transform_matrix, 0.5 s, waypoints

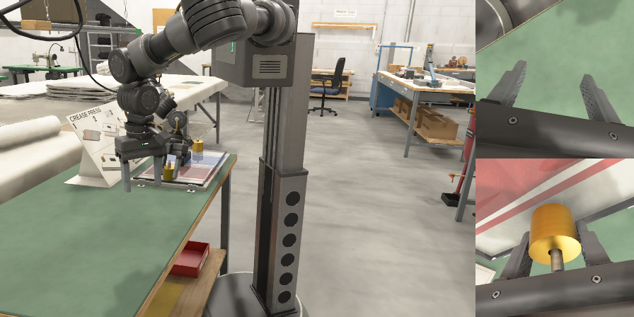R 320 -96 50, 24 24 -94, -70 72 0, 51. L 458 368 207, 0 0 -100, 95 32 0, 69. Base. Camera 533 1229 553, -33 -89 -31, -94 34 3
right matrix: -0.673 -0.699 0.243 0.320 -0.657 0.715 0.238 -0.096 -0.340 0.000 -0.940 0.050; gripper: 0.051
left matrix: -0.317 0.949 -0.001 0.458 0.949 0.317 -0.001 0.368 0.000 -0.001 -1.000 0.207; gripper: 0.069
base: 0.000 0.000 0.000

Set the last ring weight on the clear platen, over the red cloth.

right matrix: -0.669 -0.701 0.249 0.321 -0.658 0.714 0.241 -0.096 -0.347 -0.003 -0.938 0.047; gripper: 0.076
left matrix: -0.314 0.949 -0.002 0.458 0.949 0.314 -0.001 0.368 0.000 -0.002 -1.000 0.207
base: 0.000 0.000 0.001
